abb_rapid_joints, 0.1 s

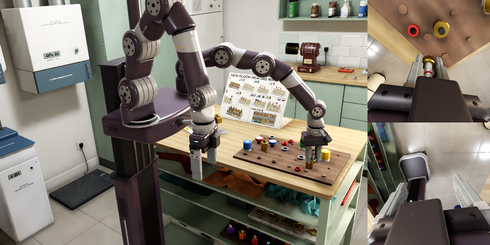R joints 13 15 18 129 0 18 -13, 332 -249 268, 0 0 -100, 0 -100 0, 94. L joints 9 72 18 47 0 43 109, 579 268 87, 1 0 -100, 89 46 1, 26. Torso joints 908. Base. Camera 712 -1021 759, -46 81 -37, 88 48 -6
T_ROB_R: MoveAbsJ [12.7,15.0,18.1,128.6,0.1,18.2,-12.8], vmax, fine, tool0;
T_ROB_R: g_MoveTo 94.0;
T_ROB_L: MoveAbsJ [8.8,72.0,18.1,46.7,0.2,42.6,108.6], vmax, fine, tool0;
T_ROB_L: g_MoveTo 26.0;
Set_torso [908.4];
Set_base [0.0,0.0,0.0];

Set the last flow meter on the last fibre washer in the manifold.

T_ROB_R: MoveAbsJ [12.8,13.7,18.4,130.2,0.1,17.4,-12.9], vmax, fine, tool0;
T_ROB_L: MoveAbsJ [9.0,69.7,19.7,48.9,0.4,40.9,108.2], vmax, fine, tool0;
T_ROB_L: g_MoveTo 0.0;
Set_base [-24.2,6.4,0.0];
